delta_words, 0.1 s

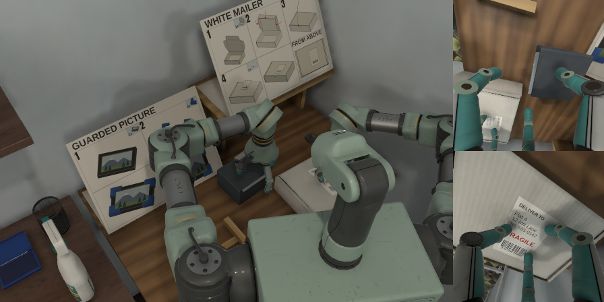R 320 1118 906, 0 100 1, 83 -1 56, 63, tips 0 -40 146, 33 19 146, -35 20 146. L 94 1076 870, 0 100 0, -98 0 20, 100, tips 0 58 147, 50 -29 147, -50 -29 147. Base. Camera 2056, 0 75 67, 100 0 0

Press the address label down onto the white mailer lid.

R right 1 down 6 near 2 tipnear 1 open 4t500500500i504502502m500500500 L left 1 away 1 tipaway 0 open 1t500500500i500500500m500500500 B500500500
